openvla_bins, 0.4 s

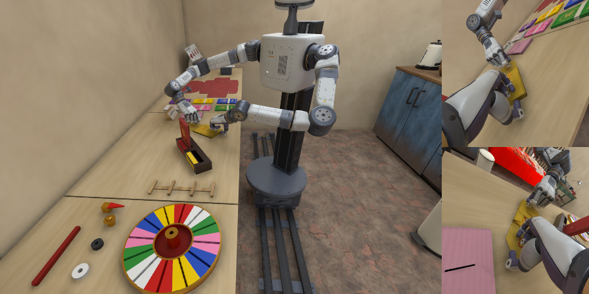R -157 -130 1180, 8 86 51, 78 26 -57, 21, tips 17 22 108, 17 71 108, 6 43 74, -10 41 66, -21 39 60. L -14 -75 1081, -17 74 66, 77 51 -38, 11, tips 18 -28 106, 17 -65 107, 7 -44 75, -9 -40 66, -21 -39 59. Base. Camera 525, -4 -84 -54

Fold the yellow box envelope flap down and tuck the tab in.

134 112 112 122 133 122 47 128 129 128 128 127 128 128 128 128 128 128 128 128 128 128 128 128 128 128 128 128 35 128 128 128 128 128 128 128 128 128 128 128 128 128 128 128 128 128 128
